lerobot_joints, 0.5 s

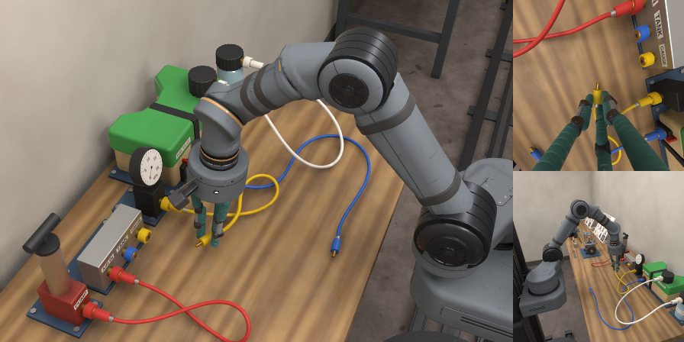R joints -67 67 31 102 -10 49 53, 523 160 57, 10 4 -99, 92 38 11, 20. Torso joints 677. Base. Camera 163 832 989, 26 -65 -71, -92 -38 1
{"j1.pos": -67.3, "j2.pos": 66.7, "j3.pos": 31.0, "j4.pos": 101.6, "j5.pos": -9.7, "j6.pos": 48.5, "j7.pos": 53.2, "grip.pos": 16, "t1.pos": 676.7, "forward.pos": 0.0, "left.pos": 0.0, "turn_left.pos": 0.0}

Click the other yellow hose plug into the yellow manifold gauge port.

{"j1.pos": -68.3, "j2.pos": 66.1, "j3.pos": 31.6, "j4.pos": 97.7, "j5.pos": -10.3, "j6.pos": 51.0, "j7.pos": 75.3, "grip.pos": 8, "t1.pos": 676.7, "forward.pos": 0.0, "left.pos": 0.0, "turn_left.pos": 0.0}
